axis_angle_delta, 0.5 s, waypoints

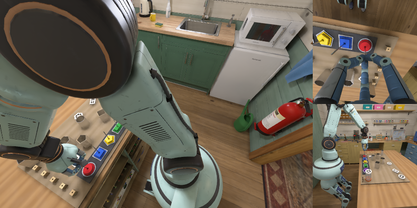R 342 167 126, -1 0 -100, 35 94 0, 0, tips 0 -5 146, 7 5 147, -8 5 147. Base. Camera 2 141 669, 24 -57 -78, -92 -39 0

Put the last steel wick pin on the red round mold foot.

position: 0.0 0.0 -1.4; gripper: 0.0; thumb: 0.0 0.4 -0.2; index: -0.5 -0.3 -0.3; middle: 0.6 -0.3 -0.3
base: 0.0 0.0 0.0
